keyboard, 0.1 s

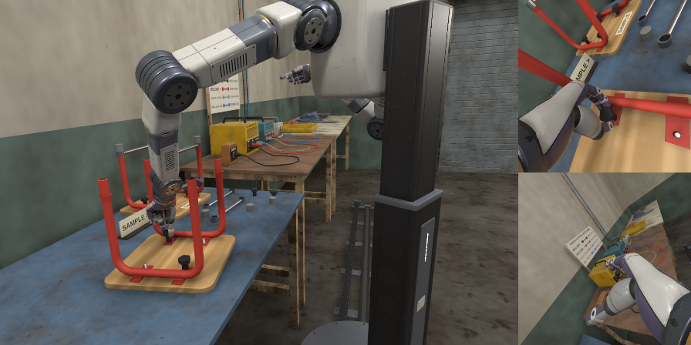R 123 -59 1479, -90 25 36, 34 -11 93, 96, tips 15 -12 123, 21 106 124, 4 106 125, -13 107 122, -28 104 102. L -310 422 933, 0 100 0, 53 0 -85, 24, tips 16 -27 124, 23 -66 125, 6 -67 125, -10 -41 57, -22 -42 51. Base. Camera 1201, -1 25 97, 100 4 0

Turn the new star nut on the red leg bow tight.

L> e1 x14 thumb 1 7 1 index 0 -2 0 middle 0 -4 1 ring 1 0 0
